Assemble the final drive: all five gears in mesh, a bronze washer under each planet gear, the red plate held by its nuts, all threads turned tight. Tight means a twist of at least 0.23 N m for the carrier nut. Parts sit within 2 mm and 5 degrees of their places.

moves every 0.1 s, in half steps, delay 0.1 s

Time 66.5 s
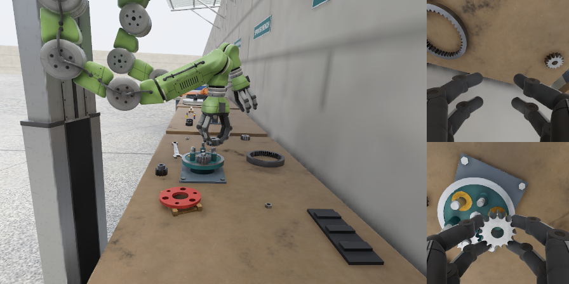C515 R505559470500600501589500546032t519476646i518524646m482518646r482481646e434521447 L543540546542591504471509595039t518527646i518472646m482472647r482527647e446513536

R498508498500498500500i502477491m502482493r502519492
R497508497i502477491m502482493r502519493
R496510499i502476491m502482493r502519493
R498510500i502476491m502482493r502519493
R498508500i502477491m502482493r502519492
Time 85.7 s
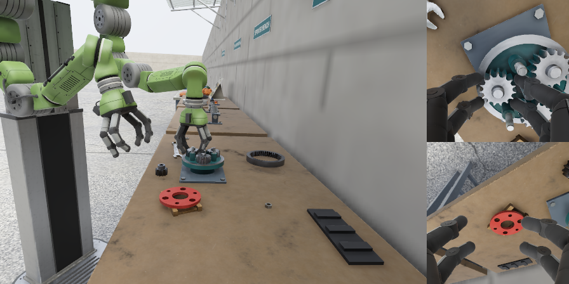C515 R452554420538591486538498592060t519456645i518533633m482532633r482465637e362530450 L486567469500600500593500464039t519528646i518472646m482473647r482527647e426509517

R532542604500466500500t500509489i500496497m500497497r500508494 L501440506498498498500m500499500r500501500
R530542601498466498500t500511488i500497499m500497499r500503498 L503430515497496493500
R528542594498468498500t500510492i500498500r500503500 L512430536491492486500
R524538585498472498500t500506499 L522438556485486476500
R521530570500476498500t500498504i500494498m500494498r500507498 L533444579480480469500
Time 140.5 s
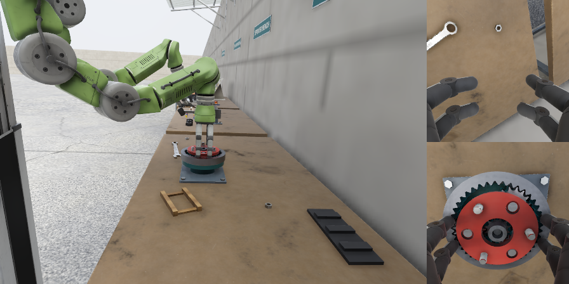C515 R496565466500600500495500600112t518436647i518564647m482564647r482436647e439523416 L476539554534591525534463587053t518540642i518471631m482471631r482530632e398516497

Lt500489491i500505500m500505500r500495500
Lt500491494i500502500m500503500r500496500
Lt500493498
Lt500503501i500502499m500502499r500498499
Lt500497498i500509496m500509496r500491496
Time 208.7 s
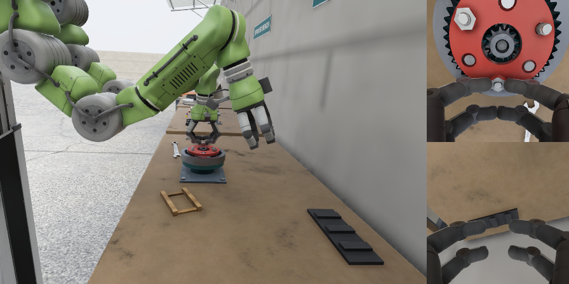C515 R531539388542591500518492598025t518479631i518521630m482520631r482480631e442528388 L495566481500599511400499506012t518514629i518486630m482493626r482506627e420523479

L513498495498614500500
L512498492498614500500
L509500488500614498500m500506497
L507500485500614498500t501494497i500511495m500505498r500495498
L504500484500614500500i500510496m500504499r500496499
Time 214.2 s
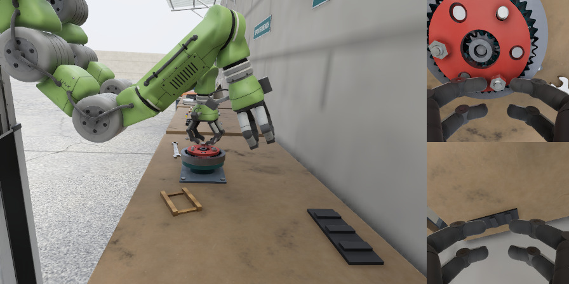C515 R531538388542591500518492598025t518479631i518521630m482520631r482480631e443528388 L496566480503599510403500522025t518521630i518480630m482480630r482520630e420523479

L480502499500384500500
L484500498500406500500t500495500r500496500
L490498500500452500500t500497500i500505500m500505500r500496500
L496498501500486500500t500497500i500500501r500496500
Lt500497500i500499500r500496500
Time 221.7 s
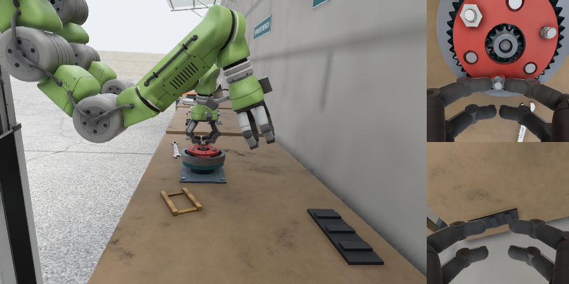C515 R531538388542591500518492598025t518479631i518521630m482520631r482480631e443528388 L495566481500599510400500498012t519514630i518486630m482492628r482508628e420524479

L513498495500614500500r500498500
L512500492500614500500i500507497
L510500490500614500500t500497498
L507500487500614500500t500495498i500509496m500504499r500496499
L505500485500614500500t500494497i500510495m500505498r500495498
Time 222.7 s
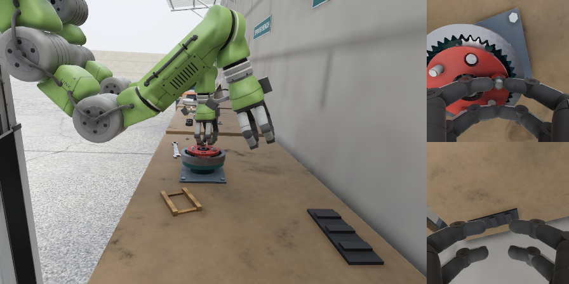C515 R531538388542591500518492598025t518479631i518521630m482520631r482480631e443528388 L499565474509599495547500588011t519514631i518487631m482494629r482507629e418521480

L487502487500612500500t500498499i500504498m500499500r500501500
L484502490498612500500m500499500r500501500
L481500494498614500500t500498500i500503499
L480500496500614500500
L480500499500614500500t500497499i500504498m500501500r500499500
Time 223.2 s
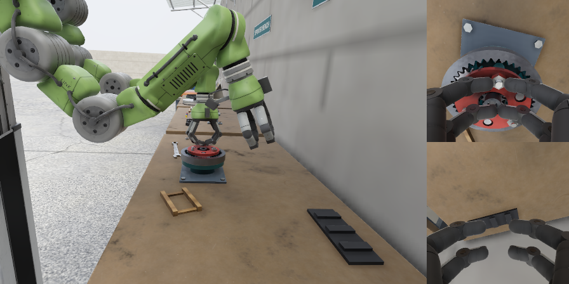C515 R531538388542591500518492598025t518479631i518521630m482520631r482480631e443528388 L495565471501599490600500504011t519514631i518487631m482492629r482508629e419517481

L481500504500614500500
L482502506500614500500
L483500511500614500500t500498499i500503498m500499500r500501500
L485500513500614500500
L489500514500614500500i500503499
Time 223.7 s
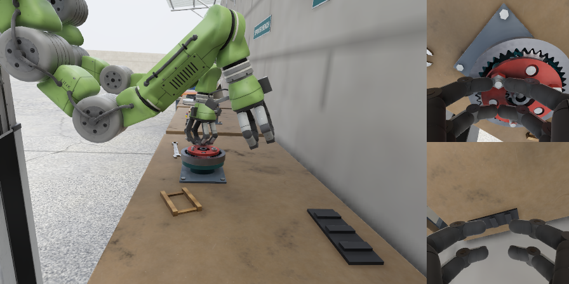C515 R531538388542591500518492598025t518479631i518521630m482520631r482480631e443528388 L491565473491599494554500416011t519514630i518486631m482492630r482508630e419511480

L491500512500592500500i500504499
L494500507500550500500t500497499i500507497m500502499r500498499
L497500503t500496498i500509496m500503498r500497498
hold
Lm500502499r500498499
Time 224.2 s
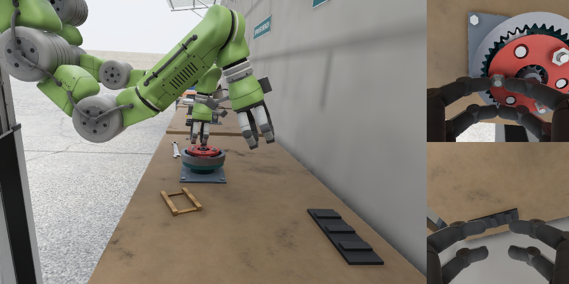C515 R531538388542591500518492598025t518479631i518521630m482520631r482480631e443528388 L490565475490599499514500401013t519514631i518485632m482493629r482507629e419509480

Lt500498499i500505498m500501500r500499500
Lt500499500i500501500m500500501r500500501
Lt500501500i500499500m500499500r500501500
Lt500502500i500498500m500498500r500502500
Lt500503500i500497500m500497500r500503500
Lt500503500i500496500m500496500r500504500
Lt500506500i500494500m500489501r500510501
Lt500504500i500497499r500510501
Lt500502500m500492501
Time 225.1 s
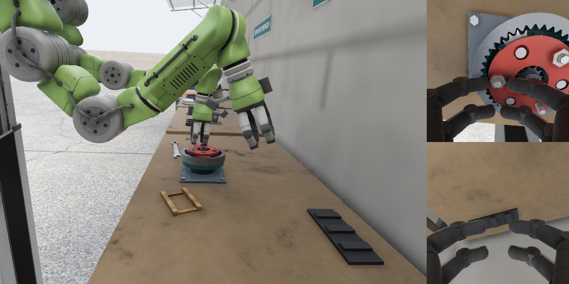C515 R531538388542591500518492598025t518479631i518521630m482520631r482480631e443528388 L490566475490599499515500401024t519520631i518480632m482486630r482515630e419509480

hold
hold
hold
L498490502
L498472502500498500500
L495462511501486496500t500502500i500498500m500497500r500503500
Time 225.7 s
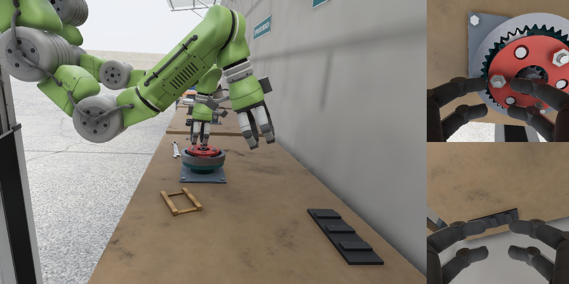C515 R531538388542591500518492598025t518479631i518521630m482520631r482480631e443528388 L490563475490599498515500401025t519521631i518479631m482480630r482520630e419507480

L489468528505464489500
L486480544506440481500
L483494558508422475500
L481502565504414472500
L481506567498410471500
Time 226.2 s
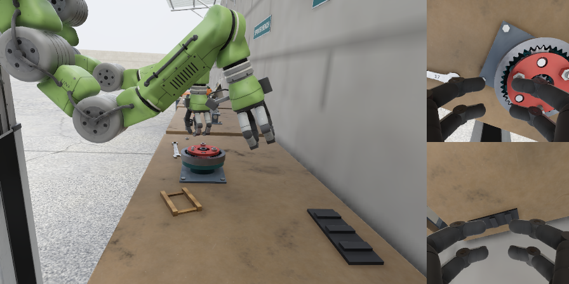C515 R531538388542591500518492598025t518479631i518521630m482520631r482480631e443528388 L488559487508600502565496424029t519523631i518477631m482477630r482523630e407515483

L483506566494410470500
L483506566490410471500
L483506566488410473500
L483506568483410474500
L483508568481412475500
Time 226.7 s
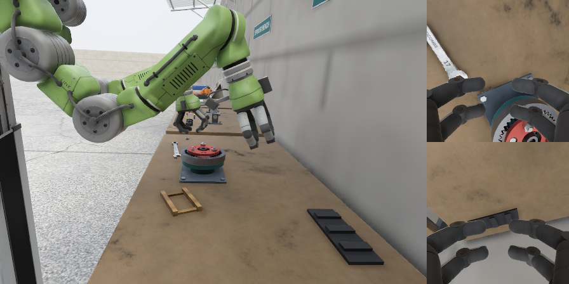C515 R531538388542591500518492598025t518479631i518521630m482520631r482480631e443528388 L485560503528596508596473489029t519523631i518477631m482477630r482523630e394525486

L483510568479412477500
L485510566476412478500
L485510566473412482500
L485510568473412484500
L485510568473412486500
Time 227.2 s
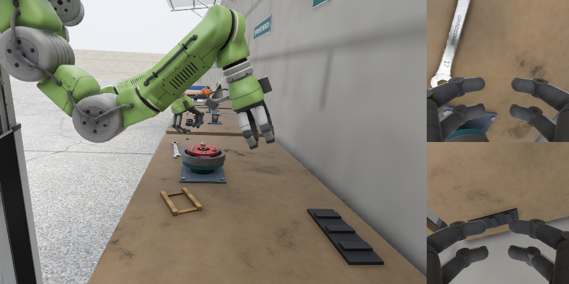C515 R531538388542591500518492598025t518479631i518521630m482520631r482480631e443528388 L481563523538591515560464572029t519523631i518477631m482477630r482523630e389530487

L485512568472412488500
L485512568470412487500
L485512568470410489500
L485514568469412491500
L487514569469412493500
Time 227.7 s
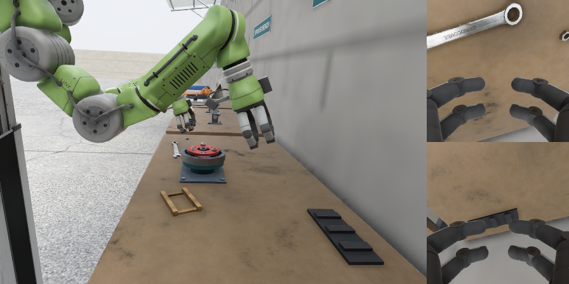C515 R531538388542591500518492598025t518479631i518521630m482520631r482480631e443528388 L477566540534592518491484598029t519523631i518477631m482477630r482523630e393531492

L487514569468412495500
L487516567469412499500
L487516569469410501500
L487516569470410506500
L485516568472410508500
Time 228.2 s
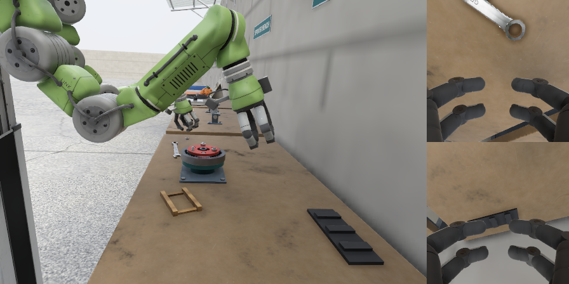C515 R531538388542591500518492598025t518479631i518521630m482520631r482480631e443528388 L474571558522596514422509561029t519523631i518477631m482477630r482523630e403528504

L487516567473412510500
L488516563477414511500
L489512557483422513500
L489510547487434511500
L492508537491448510500
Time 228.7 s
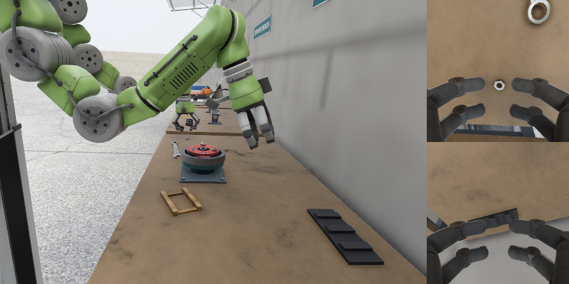C515 R531538388542591500518492598025t518479631i518521630m482520631r482480631e443528388 L471576575505600503401505488029t519523631i518477631m482477630r482523630e414519519

L494506525494464507500
L495502515497478503500
L497500505500490502500
L498498500
hold
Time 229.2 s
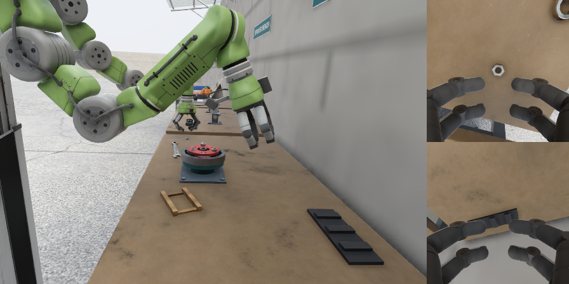C515 R531538388542591500518492598025t518479631i518521630m482520631r482480631e443528388 L470577580500600500407500464029t519523631i518477631m482477630r482523630e417515524

hold
hold
hold
L499498496
hold
hold
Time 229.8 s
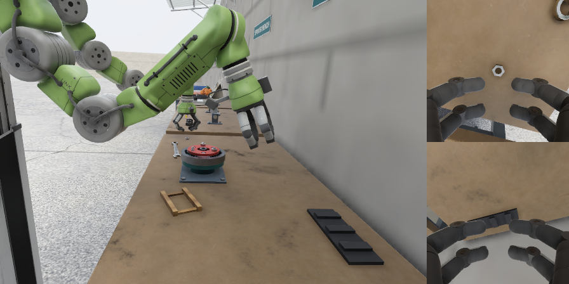C515 R531538388542591500518492598025t518479631i518521630m482520631r482480631e443528388 L470577580500600500406500465029t519523631i518477631m482477630r482523630e416515524

hold
L495516497500476500500
L493532494500454500500
L492538492500452498500
L493534494500462498500
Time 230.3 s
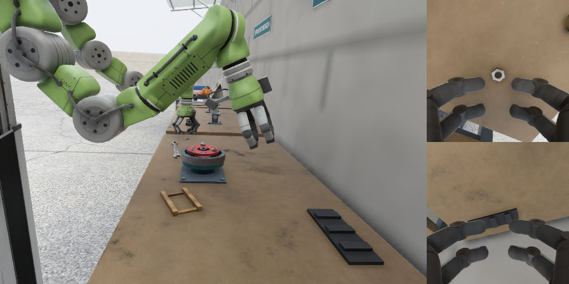C515 R531538388542591500518492598025t518479631i518521630m482520631r482480631e443528388 L469583579500600500418500443029t519523631i518477631m482477630r482523630e416517523

L495530497500478500500
L498524498t500496500i500503500m500503500r500498500
L498514498t500494500i500505500m500505500r500495500
Lt500494500i500505500
Li500505500m500505500r500495500
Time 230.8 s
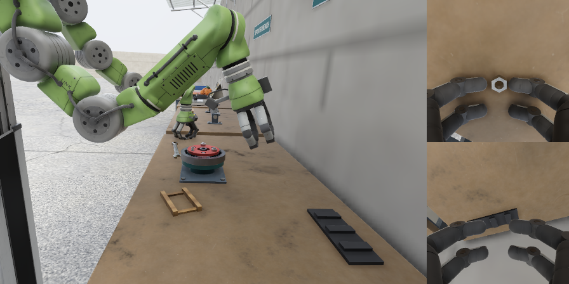C515 R531538388542591500518492598025t518479631i518521630m482520631r482480631e443528388 L469588579500600500424500435020t519517631i518481630m482481630r482519630e415518523

Li500505500m500505500r500495500
Lt500498500i500505500m500505500r500495500
Lt500498500i500505500m500505500r500495500
Lt500502500i500499500m500505500r500495500
Li500499500m500505500r500495500
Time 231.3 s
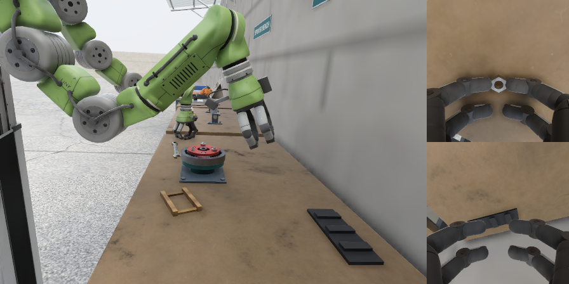C515 R531538388542591500518492598025t518479631i518521630m482520631r482480631e443528388 L469588578500600500424500435014t519516631i518485631m482488630r482512630e415518523

Lm500505500r500495500
Lm500505500r500495500
Lm500505500r500495500
Lt500498500i500501500m500501500r500499500
Lt500495499i500505498m500503498r500497498
Lt500493498i500508497m500505497r500495497
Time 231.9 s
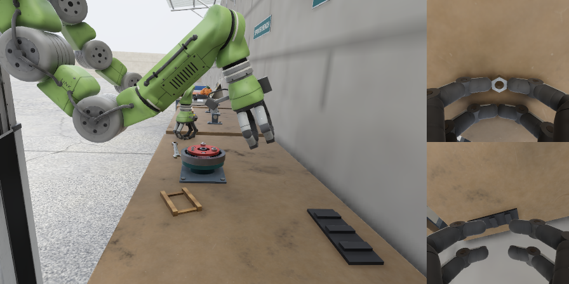C515 R531538388542591500518492598025t518479631i518521630m482520631r482480631e443528388 L469588578500600500424500435015t519517631i518485630m482493630r482507631e415518523

hold
Lm500506497r500494497
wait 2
Re510508500 L498486500e500514498
L498470498e500514498
L500462498e499506496
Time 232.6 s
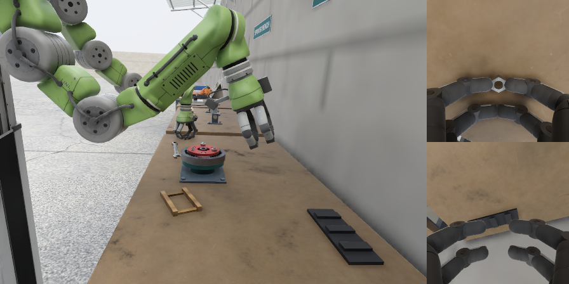C515 R531539388542591500518492598025t518479631i518521630m482520631r482480631e444529388 L468587578500600500424500435012t519515631i518486630m482494630r482506630e415521522

L501462494502500498500e499498496
L499470485503502497500e493504486
L501470476504504493500
L505470452509510488500
L509470426514514483500
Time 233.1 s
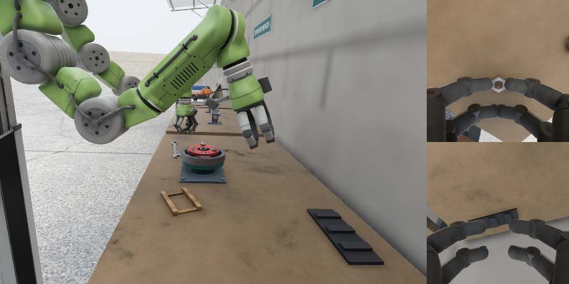C515 R531538388542591500518492598025t518479631i518521630m482520631r482480631e443529388 L469578575504600502423505437012t519515631i518486630m482494630r482506630e411524516

L511468408517518477500
L513464396518520473500
L514466392518522475500
L514468392515522479500
L516472395512520484500
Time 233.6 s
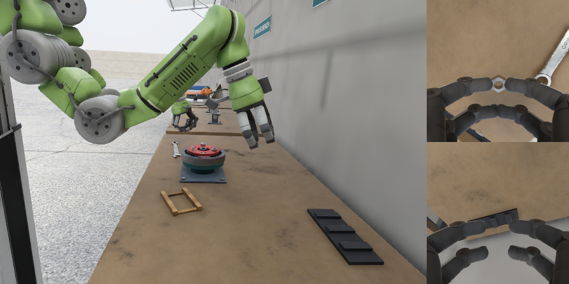C515 R531538388542591500519492598025t518479631i518521630m482520631r482480631e443529388 L473570550526595516417531454012t519515631i518486630m482494630r482506630e396535495

L517474397509520488500
L518478395504522491500
L516480395501522494500
L516480395498524500500
L517482397497524503500
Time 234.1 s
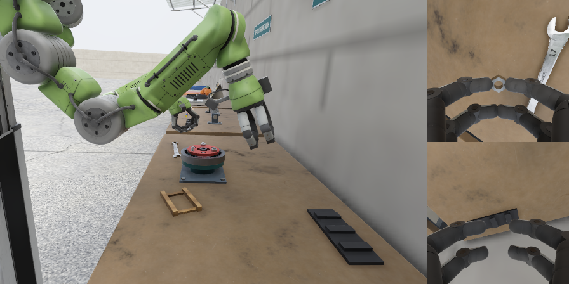C515 R531538388542591500518492598025t518479631i518521630m482520631r482480631e443529388 L478563522537591516413540473012t519515631i518486630m482494630r482506630e389537486

L518486395496522509500
L519488396496522516500
L520492394498522520500
L520496394497522524500
L519496396495522530500
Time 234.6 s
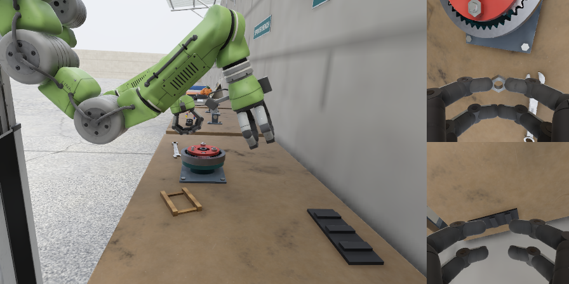C515 R531538388542591500519492598025t518479631i518521630m482520631r482480631e443529388 L483561494528596507405528491012t519515631i518486630m482494630r482506630e398533483

L518498402495520532500
L517500414494518527500
L514500429495516523500
L508498448496512518500
L504498466497508512500
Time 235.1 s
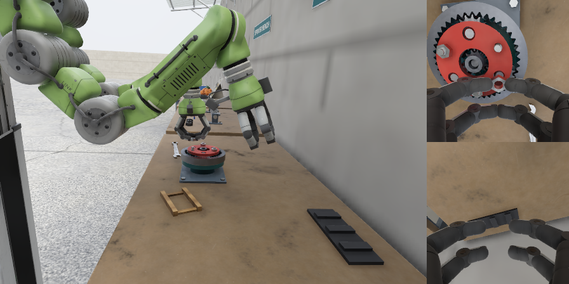C515 R531538388542591500518492598025t518479631i518521630m482520631r482480631e443529388 L487561470502600501400502507012t519515631i518486630m482494630r482506630e414524478

L500498484
L499498496
hold
L498498502498500500500
L498498502498498500500
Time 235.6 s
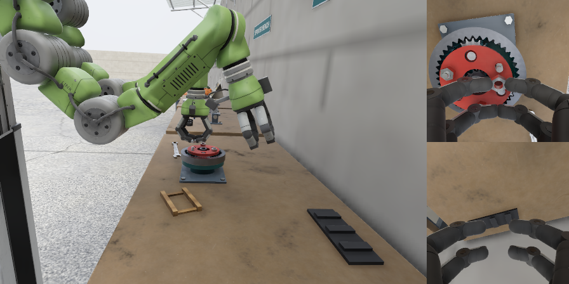C515 R531538388542591500518492598025t518479631i518521630m482520631r482480631e443529388 L488561467500600500400500509012t519515631i518486630m482494630r482506630e415523477

L496500499500490500500
L494502499500482500500
L493502496500480500500
L493502496500478500500
L493502496500478500500
